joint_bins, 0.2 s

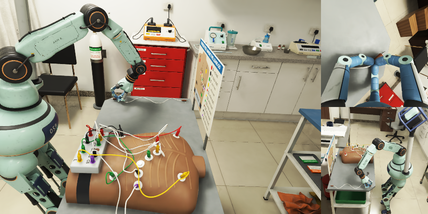R joints -33 53 87 15 63 -96, 332 314 6, -51 1 -86, -42 87 26, 4, tips 0 -10 132, 10 5 130, -8 6 132. Torso joints 303. Base. Camera 537 -828 631, 5 86 -50, 100 -2 6

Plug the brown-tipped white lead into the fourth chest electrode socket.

128 124 129 128 131 129 0 128 128 128 128 128 128 129 128 127 128 128 128 128
